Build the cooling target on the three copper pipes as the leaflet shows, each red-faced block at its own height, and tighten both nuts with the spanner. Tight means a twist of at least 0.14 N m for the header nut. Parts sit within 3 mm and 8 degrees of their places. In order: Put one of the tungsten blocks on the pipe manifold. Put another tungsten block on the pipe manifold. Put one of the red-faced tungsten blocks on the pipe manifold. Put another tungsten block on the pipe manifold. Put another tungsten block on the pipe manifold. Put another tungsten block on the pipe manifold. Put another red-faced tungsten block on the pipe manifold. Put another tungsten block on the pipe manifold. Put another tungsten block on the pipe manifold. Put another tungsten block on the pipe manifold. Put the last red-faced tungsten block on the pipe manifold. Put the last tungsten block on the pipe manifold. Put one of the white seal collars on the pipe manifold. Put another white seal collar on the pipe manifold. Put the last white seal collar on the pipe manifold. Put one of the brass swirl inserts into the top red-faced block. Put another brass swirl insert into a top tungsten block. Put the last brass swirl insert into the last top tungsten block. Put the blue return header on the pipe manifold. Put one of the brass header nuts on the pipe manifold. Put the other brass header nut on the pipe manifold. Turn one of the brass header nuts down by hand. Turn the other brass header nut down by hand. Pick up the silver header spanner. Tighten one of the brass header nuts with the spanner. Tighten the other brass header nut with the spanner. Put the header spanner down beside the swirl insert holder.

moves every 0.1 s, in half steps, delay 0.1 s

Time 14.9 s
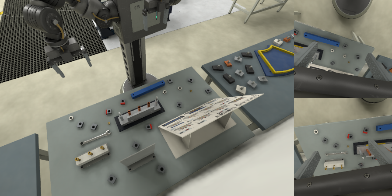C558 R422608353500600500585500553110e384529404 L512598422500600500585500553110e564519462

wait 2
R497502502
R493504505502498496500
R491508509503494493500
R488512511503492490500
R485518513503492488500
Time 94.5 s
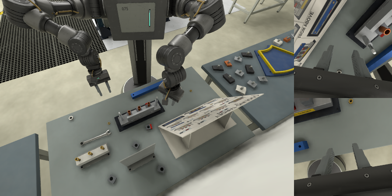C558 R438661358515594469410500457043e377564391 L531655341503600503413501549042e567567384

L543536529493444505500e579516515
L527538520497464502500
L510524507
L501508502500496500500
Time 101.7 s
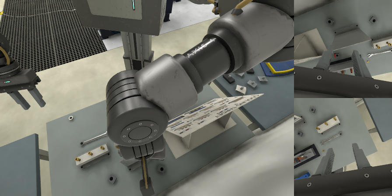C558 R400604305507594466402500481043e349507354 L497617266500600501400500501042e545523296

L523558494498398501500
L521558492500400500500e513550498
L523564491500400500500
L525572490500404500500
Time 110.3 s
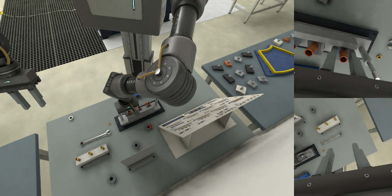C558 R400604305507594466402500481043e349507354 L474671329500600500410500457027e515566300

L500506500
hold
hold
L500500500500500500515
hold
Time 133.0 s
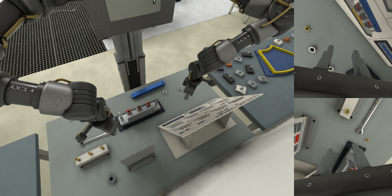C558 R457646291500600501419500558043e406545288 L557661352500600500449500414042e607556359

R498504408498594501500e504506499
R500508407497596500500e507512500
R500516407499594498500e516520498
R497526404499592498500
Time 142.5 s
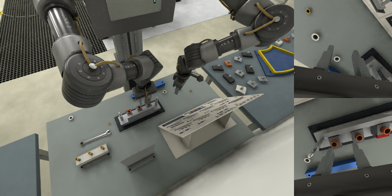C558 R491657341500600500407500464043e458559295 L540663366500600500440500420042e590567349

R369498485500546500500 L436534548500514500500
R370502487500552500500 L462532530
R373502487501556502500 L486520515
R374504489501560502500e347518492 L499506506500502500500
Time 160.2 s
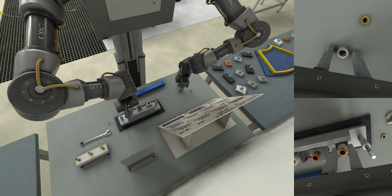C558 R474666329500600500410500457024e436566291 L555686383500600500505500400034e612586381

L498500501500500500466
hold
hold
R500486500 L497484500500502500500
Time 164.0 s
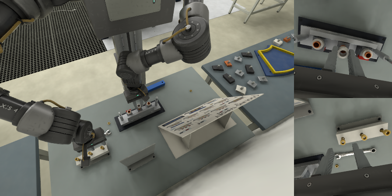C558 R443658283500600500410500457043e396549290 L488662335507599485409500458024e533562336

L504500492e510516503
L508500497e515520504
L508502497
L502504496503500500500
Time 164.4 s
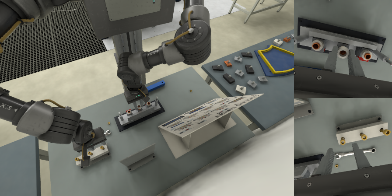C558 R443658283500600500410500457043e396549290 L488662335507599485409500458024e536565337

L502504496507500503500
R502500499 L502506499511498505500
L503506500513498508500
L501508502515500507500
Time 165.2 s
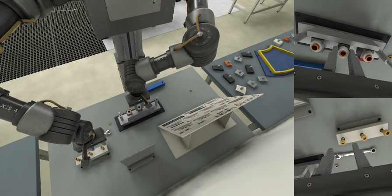C558 R443658283500600500410500457043e396549290 L488664335500600500410500457024e541567337

L501510502
hold
hold
hold
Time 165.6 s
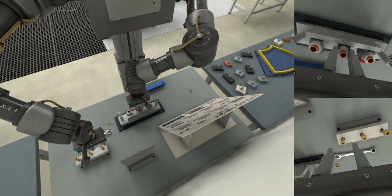C558 R443658283500600500410500457043e396549290 L488666335500600500410500457024e542568337

R500528503
R501554504
R499564506
R500552500
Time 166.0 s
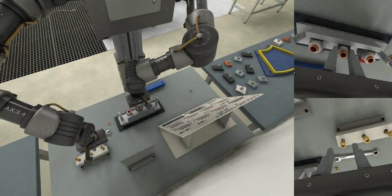C558 R443666284500600500410500457043e398555291 L488666335500600500410500457024e542568337

R500532500
hold
hold
hold
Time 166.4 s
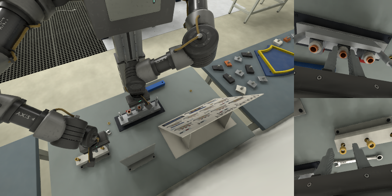C558 R443670284500600500410500457043e399558291 L488666335500600499410500457024e542568337

R500500500500500500460 L500500500500500500518
R500500500500500500460
R501500502500500500460
R501500502500500500470
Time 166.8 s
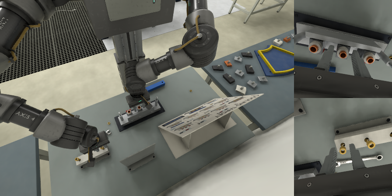C558 R443670283500600500410500457023e399558291 L488666335500600500410500457042e542568337

hold
hold
R500484500 L501486502
R500458500 L503460505500496500500
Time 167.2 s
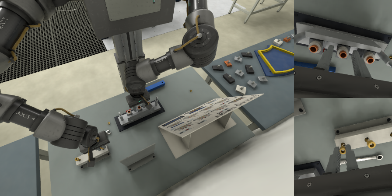C558 R443670284500600500410500457013e399558291 L488666335500600500410500457042e541568337

R504426502 L513448525500482500500
R513402508e487436495 L529456561500462500500
R538402522e515436490 L542474586500440500500e539488497
R576422541e554452483 L549492596501422502500e528488497
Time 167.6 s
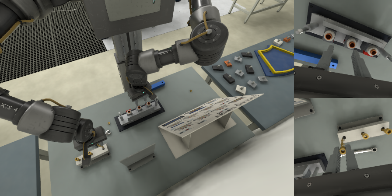C558 R446652285500600500410500457013e397546290 L493656345500600499423499436042e548564336

R603444562e588472479 L549504596503412500500e517494500
R609460577e604486480 L548510591503406500500e516514506
R593468593e601490487 L544512586502404499500
R572472611 L543514587502404499500e500524507
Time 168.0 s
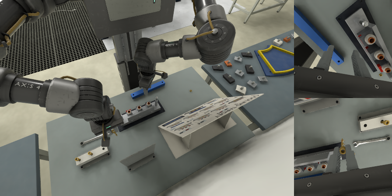C558 R464643297500600500410500457013e411542287 L501657361500600499468499405042e551564336

R548476623 L542518593502408499500e493526507
R530486628 L544526596500414500500e492542513
R516508609 L542536586500430500500
R510534569 L531544561500452500500
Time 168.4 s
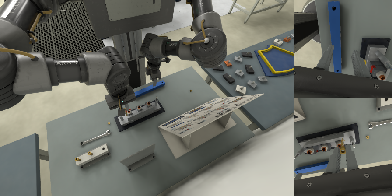C558 R473639322500600500410500457013e431542286 L510662380500600499530499405042e551571339

R506540533 L518540536502472499500
hold
R498506501
L498500501
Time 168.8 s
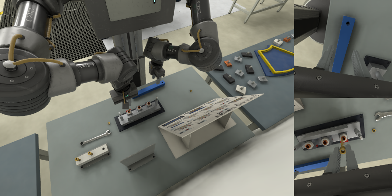C558 R474645329500600500410500457013e439549288 L513668386500600500546500411042e551581343

hold
hold
R500502500
R500504500
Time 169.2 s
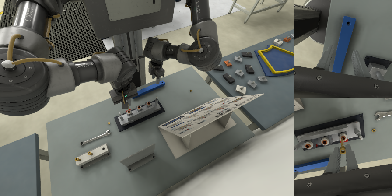C558 R474645329500600500410500457013e438549288 L513668387500600500546500411042e551581343

R498508501
R500510500
R500510500
R500510500
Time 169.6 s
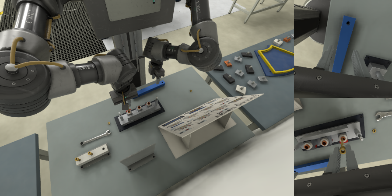C558 R474647329500600500410500457013e438551288 L513668387500600500546500411042e552581343

R500512500
R498514501
R498512501
R500512500
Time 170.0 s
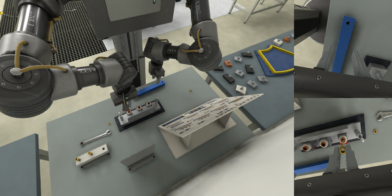C558 R474649329500600500410500457013e438553288 L513668387500600500546500411042e552581343

R500512500
R500512500
R500512500
R500512500
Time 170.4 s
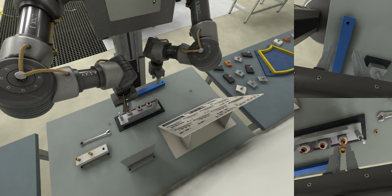C558 R474652329500600500410500457013e438555288 L513668387500600500546500411042e552581343

R500510500
R500510500
R501512502
R501512502
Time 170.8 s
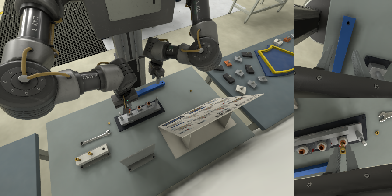C558 R474654329500600500410500457013e437557289 L513668387500600500546500411042e552581343

R500512500
R500512500
R500512500
R500512500
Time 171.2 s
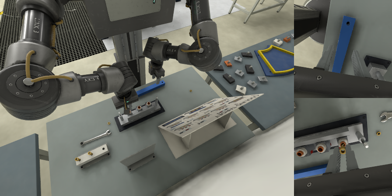C558 R474657329500600500410500457013e437559289 L513668387500600500546500411042e552581343

R500512500
R498512501
R498512501
R500512500
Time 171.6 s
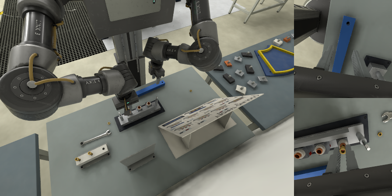C558 R474659329500600500410500457013e437561290 L513668387500600500546500411042e552581343

R500512500
R500510500
R500506500
hold
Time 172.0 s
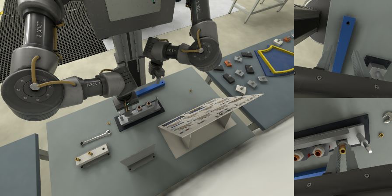C558 R474662329500600500410500457013e436564290 L513668387500600500546500411042e552581343

hold
R501502502500500500529
hold
hold
hold
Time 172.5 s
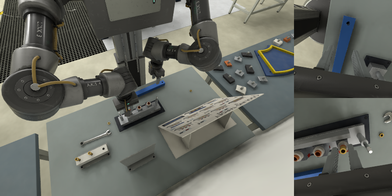C558 R474662329500600500410500457030e436564290 L513668387500600500546500411042e552581343

hold
hold
R500486500
R500462500
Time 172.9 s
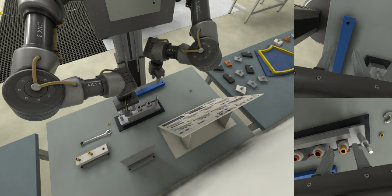C558 R474662329500600500410500457042e436564290 L513668387500600500546500411042e552581343

R497448495e503452490
R489448488
R474462470
R452478443
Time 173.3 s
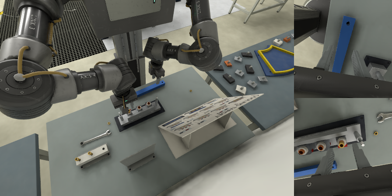C558 R473652327500600500410500457042e436556288 L513668387500600500546500411042e552581343

R431490421
R419496408
R415498406
R417500404e387472514
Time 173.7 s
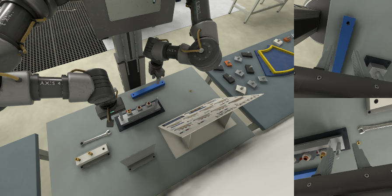C558 R459650311500600500410500457042e416550287 L513668386500600500546500411042e552581343

R419500403
R419502403
R417510404
R421518409
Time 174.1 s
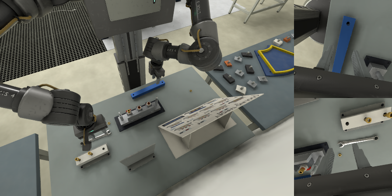C558 R442651291500600500410500457042e394546291 L513668387500600500546500411042e552581343

R433526423
R453534445
R474530470
R490516490
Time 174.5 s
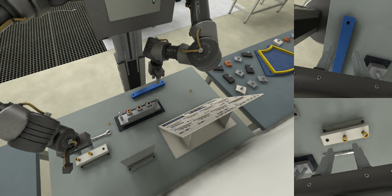C558 R430657277500600501410500457042e386548294 L513668386500600500546500411042e552581343

hold
R500500500
hold
R500504500
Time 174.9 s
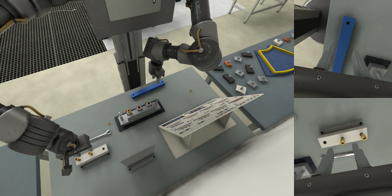C558 R429658277500600500410500457042e386549294 L513668387500600500546500411042e552581343

R502528503
R503552505e519530496
R501560504
R500552500
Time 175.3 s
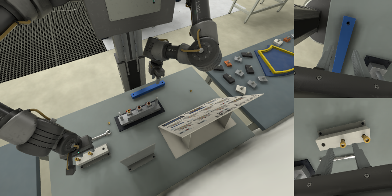C558 R430666277500600500410500457042e389554294 L513668387500600500546500411042e552581343

R500532500
hold
hold
hold
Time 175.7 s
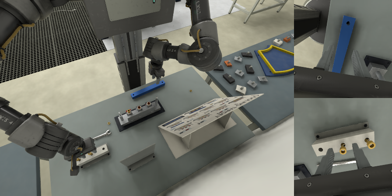C558 R429670277500600500410500457042e390557294 L513668387500600500546500411042e552581343

R500500500500500500460
R500500500500500500460
R500500500500500500462
hold
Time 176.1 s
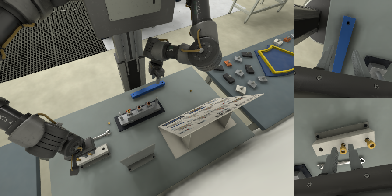C558 R430670277500600500410500457017e390557294 L513668387500600500546500411042e552581343

hold
hold
R500484500
R500460500
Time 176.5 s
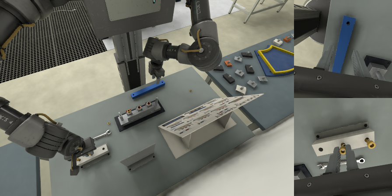C558 R429670277500600500410500457013e390557294 L513668387500600500546500411042e552581343

R502434503
R506416508
R526416526
R552430552
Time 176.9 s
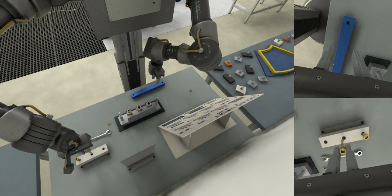C558 R430656278500600500410500457013e386549294 L513668387500600500546500411042e552581343

R575450574
R588460585
R594468590
R592474591
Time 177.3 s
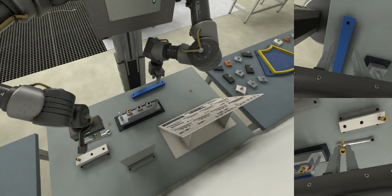C558 R446646293500600500410500457013e392545291 L513668387500600500546500411042e552581343

R592478591e610496475
R593480593e624498481
R593484593e635502490
R593486593e643504501
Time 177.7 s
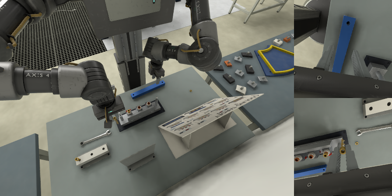C558 R464641312500600500410500457013e414544287 L513668387500600500546500411042e552581343

R593492593e645506510
R589500591
R573514575
R550530550
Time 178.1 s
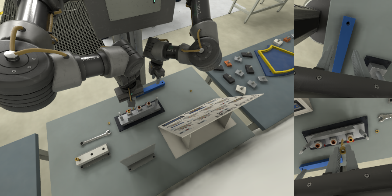C558 R483641330500600500410500457013e443546288 L513668387500600500546500411042e552581343

R526532526
hold
hold
hold
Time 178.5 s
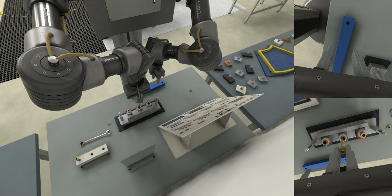C558 R488645335500600500410500457013e454552292 L513668387500600500546500411042e552581343

R500500500
hold
R500502500
R500504500
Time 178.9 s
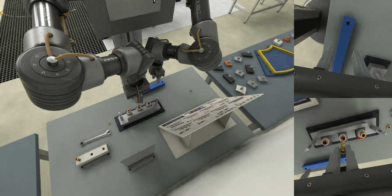C558 R488645335500600500410500457013e453552292 L513668387500600500546500411042e552581343

R500508500
R500510500
R500510500
R500510500
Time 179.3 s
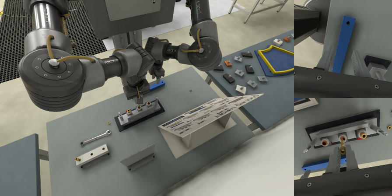C558 R488647335500600500410500457013e453553292 L513668387500600500546500411042e552581343

R500512500
R500514500
R500512500
R500512500
